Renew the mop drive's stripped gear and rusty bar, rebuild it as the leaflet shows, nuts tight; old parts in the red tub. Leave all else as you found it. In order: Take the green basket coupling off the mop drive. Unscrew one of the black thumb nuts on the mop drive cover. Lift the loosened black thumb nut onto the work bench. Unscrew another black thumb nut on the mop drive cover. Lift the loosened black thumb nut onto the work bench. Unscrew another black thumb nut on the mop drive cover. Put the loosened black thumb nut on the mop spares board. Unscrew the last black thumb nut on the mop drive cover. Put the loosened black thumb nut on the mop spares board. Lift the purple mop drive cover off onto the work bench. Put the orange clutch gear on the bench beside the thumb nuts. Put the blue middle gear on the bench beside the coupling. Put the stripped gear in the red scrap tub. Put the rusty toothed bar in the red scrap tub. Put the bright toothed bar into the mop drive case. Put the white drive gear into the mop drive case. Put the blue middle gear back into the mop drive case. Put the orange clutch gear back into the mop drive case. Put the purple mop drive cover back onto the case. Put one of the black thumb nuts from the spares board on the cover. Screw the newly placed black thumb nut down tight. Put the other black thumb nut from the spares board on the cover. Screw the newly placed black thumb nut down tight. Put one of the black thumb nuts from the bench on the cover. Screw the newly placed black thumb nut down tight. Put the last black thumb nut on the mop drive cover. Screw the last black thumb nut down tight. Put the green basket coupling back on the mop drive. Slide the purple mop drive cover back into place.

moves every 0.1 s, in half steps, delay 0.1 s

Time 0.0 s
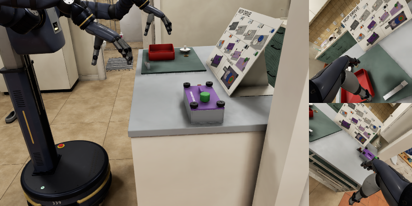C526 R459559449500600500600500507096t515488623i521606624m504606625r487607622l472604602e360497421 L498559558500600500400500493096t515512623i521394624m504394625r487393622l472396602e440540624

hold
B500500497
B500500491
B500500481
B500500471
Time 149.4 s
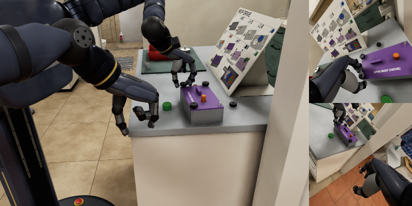C526 R486568358500600500590500543027t515517624i515575625m506543574r490541566l479539559e412517286 L519581449499600500404499472033t515477624i523429626m506429625r490460563l479461558e488511522

L500500504500600498500r500500502
L500500502498592500500
L500500502498584500500r500500501
L502500502498578500500
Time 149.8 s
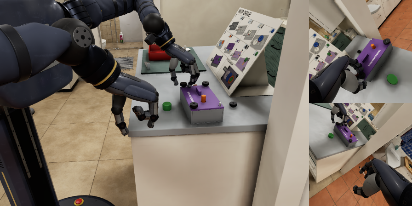C526 R486568358500600500590500543027t515517624i515575625m506543574r490541566l479539559e412517286 L519581449500600501410499545033t515477624i523429626m506429625r490460566l479461559e473520537

L502500500498574500500
L502500500496558500500
L502498500498538500500
L502498500500520500500
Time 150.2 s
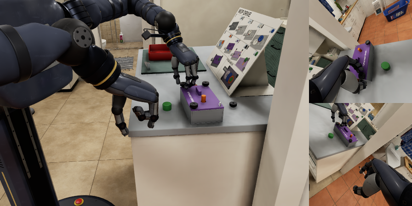C526 R486568358500600500590500543027t515517624i515575625m506543574r490541566l479539559e412517286 L519581449500600500442500581033t515477624i523429626m506429625r490460566l479461559e470521539

hold
L500500500498502500500
hold
hold
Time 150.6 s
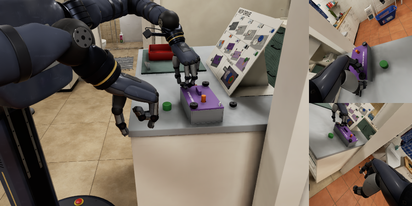C526 R486568358500600500590500543027t515517624i515575625m506543574r490541566l479539559e412517286 L519581449500600500447500585033t515477624i523429626m506429625r490460566l479461559e470522539

Lt500498500i500503500m500502500
L498502500502498502500t500495500i500506500m500505500
Li500506500
L500500500500498500500t500496500i500506500m500505500
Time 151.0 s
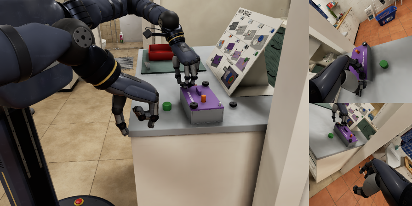C526 R486568358500600500590500543027t515517624i515575625m506543574r490541566l479539559e412517286 L519581449500600500447500585026t515474624i523433626m506432625r490460566l479461559e470521539

Lt500496500i500506500m500505500
Lt500496500i500506500m500505500
L500500500500498500500t500496500i500501499m500505500
L500500500500492500500t501496499i500505498m500502499
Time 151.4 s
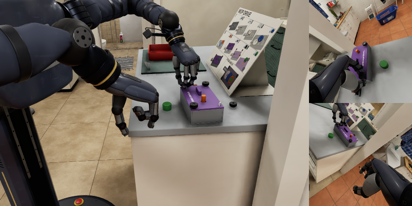C526 R486568358500600500590500543027t515517624i515575625m506543574r490541566l479539559e412517286 L519581449500600500446500584018t515471625i524437627m506437626r490460566l479461559e470521539

L498500500500468500500t501489496i499508497m500504497r500499498l500499498
L498500502500440500500t502483494i498511497m499507496r500500497l501500497e506508498
L498500500500426500500t502487496i498508498m500506497l501500497
L500500498500420500500t503486496i498509497m500507497r500500497l501500497
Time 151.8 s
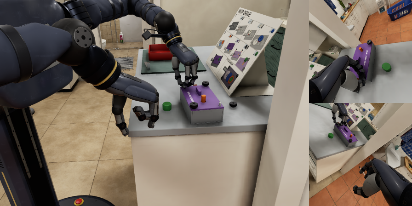C526 R486568358500600500590500543027t515517624i515575625m506543574r490541566l479539559e412517286 L519582449500600500422500563016t514469624i524438626m506438625r490460564l479461557e471522538

L500498498500414500500t503484495i498511496m500508497r500500497
L500500498500406500500t503482494i498512496l500500498
L500500498502396500500r500500497l500500498
L500500498502390500500l500500498e590478398
